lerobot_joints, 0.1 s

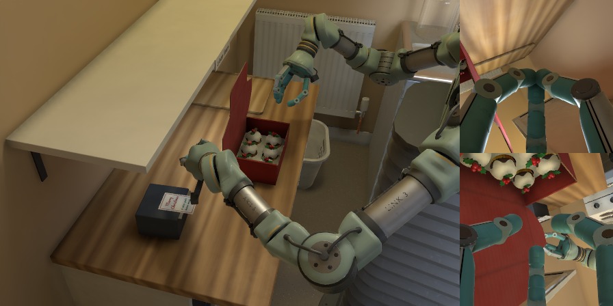R joints 43 26 -27 100 112 -105 -45, 526 -66 189, 11 74 -66, -59 59 56, 34, tips 0 -25 147, 22 13 146, -22 13 146. L joints 39 52 -39 93 95 -47 -102, 629 263 168, 65 -57 -50, 66 75 0, 0, tips 0 7 147, 6 -4 147, -7 -4 147. Torso joints 469. Base. Camera 151 979 886, 36 -68 -64, -88 -47 1
{"right_j1.pos": 43.0, "right_j2.pos": 26.1, "right_j3.pos": -27.3, "right_j4.pos": 100.2, "right_j5.pos": 112.1, "right_j6.pos": -105.0, "right_j7.pos": -45.1, "right_grip.pos": 24, "right_thumb_x.pos": 0.0, "right_thumb_y.pos": -24.9, "right_thumb_z.pos": 146.5, "right_index_x.pos": 21.9, "right_index_y.pos": 12.9, "right_index_z.pos": 146.4, "right_middle_x.pos": -21.6, "right_middle_y.pos": 12.8, "right_middle_z.pos": 146.3, "left_j1.pos": 39.3, "left_j2.pos": 52.2, "left_j3.pos": -38.7, "left_j4.pos": 93.4, "left_j5.pos": 95.2, "left_j6.pos": -47.4, "left_j7.pos": -101.8, "left_grip.pos": 0, "left_thumb_x.pos": 0.0, "left_thumb_y.pos": 6.6, "left_thumb_z.pos": 147.2, "left_index_x.pos": 6.3, "left_index_y.pos": -4.2, "left_index_z.pos": 147.2, "left_middle_x.pos": -6.8, "left_middle_y.pos": -4.1, "left_middle_z.pos": 147.2, "t1.pos": 468.7, "forward.pos": 0.0, "left.pos": 0.0, "turn_left.pos": 0.0}

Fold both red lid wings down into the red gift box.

{"right_j1.pos": 46.3, "right_j2.pos": 26.1, "right_j3.pos": -21.9, "right_j4.pos": 85.2, "right_j5.pos": 117.1, "right_j6.pos": -104.4, "right_j7.pos": -52.5, "right_grip.pos": 17, "right_thumb_x.pos": 0.0, "right_thumb_y.pos": -19.9, "right_thumb_z.pos": 145.5, "right_index_x.pos": 14.9, "right_index_y.pos": 8.9, "right_index_z.pos": 144.4, "right_middle_x.pos": -15.6, "right_middle_y.pos": 8.8, "right_middle_z.pos": 144.3, "left_j1.pos": 39.6, "left_j2.pos": 51.7, "left_j3.pos": -39.3, "left_j4.pos": 95.2, "left_j5.pos": 92.8, "left_j6.pos": -47.6, "left_j7.pos": -98.9, "left_grip.pos": 0, "left_thumb_x.pos": 0.0, "left_thumb_y.pos": 1.1, "left_thumb_z.pos": 145.0, "left_index_x.pos": 0.1, "left_index_y.pos": -0.3, "left_index_z.pos": 143.8, "left_middle_x.pos": -0.9, "left_middle_y.pos": -0.1, "left_middle_z.pos": 144.8, "t1.pos": 468.6, "forward.pos": 0.1, "left.pos": -0.2, "turn_left.pos": 0.0}
